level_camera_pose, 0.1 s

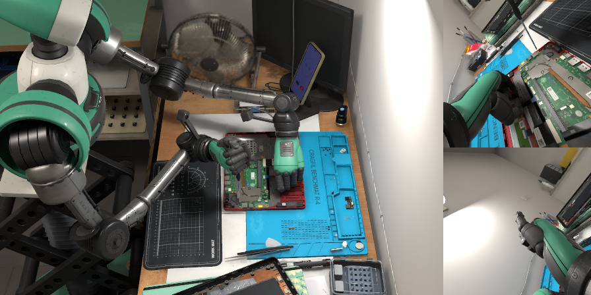R 29 1024 1114, 95 -32 1, -5 -18 -98, 0, tips 54 100 77, 23 46 56, 5 45 53, -13 42 46, -29 41 43. L 86 1236 1175, 0 100 1, 3 -1 100, 1, tips 18 -35 106, 18 -59 108, 7 -43 74, -10 -40 65, -21 -39 59. Base. Camera 1246, -4 68 73, 100 6 0
R507756528595468501495482402000t500500500i500500500m500500500r500500500l500500500 L521809544500600501503499600001t500500500i500500500m500500500r500500500l500500500 B500500500

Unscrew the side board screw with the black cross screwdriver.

R507757529595468504498482402000t501500500i500502499m500502499r500502499l500501499 L521811544499600502503498600003i499496503m500500501l501501499
